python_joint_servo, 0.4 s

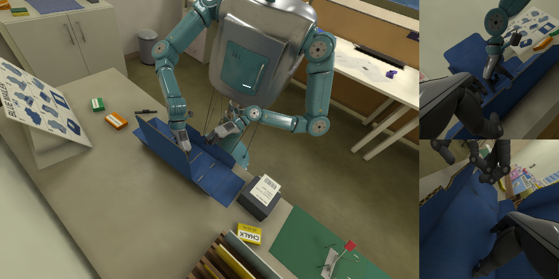R joints 56 19 -76 76 48 -43 -11, 527 -17 14, 20 -10 -98, 41 91 -1, 57, tips 10 -2 125, 11 96 126, 6 44 66. L joints 14 33 -57 120 -22 -51 65, 411 61 58, 36 -24 -90, -88 23 -41, 30, tips 16 -15 107, 16 -77 108, 6 -44 74. Torso joints 333. Base. Camera 902 276 728, -58 -27 -77, -56 81 15
right.servo_j([0.985, 0.328, -1.332, 1.332, 0.836, -0.750, -0.201])
right.gripper.move(0.057)
right.move_thumb(0.010, -0.002, 0.125)
right.move_index(0.011, 0.096, 0.126)
right.move_middle(0.006, 0.044, 0.066)
left.servo_j([0.250, 0.581, -0.989, 2.086, -0.388, -0.884, 1.126])
left.gripper.move(0.030)
left.move_thumb(0.016, -0.015, 0.107)
left.move_index(0.016, -0.077, 0.108)
left.move_middle(0.006, -0.044, 0.074)
torso.move(0.333)
base.move(0.000, 0.000, 0.000)

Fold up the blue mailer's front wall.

right.servo_j([0.975, 0.321, -1.343, 1.303, 0.854, -0.743, -0.221])
right.gripper.move(0.042)
right.move_thumb(0.015, 0.007, 0.127)
right.move_index(0.015, 0.087, 0.128)
right.move_middle(0.006, 0.044, 0.065)
left.servo_j([0.316, 0.620, -0.977, 2.277, -0.245, -1.042, 1.031])
left.gripper.move(0.029)
left.move_thumb(0.016, -0.016, 0.107)
left.move_middle(0.006, -0.044, 0.073)
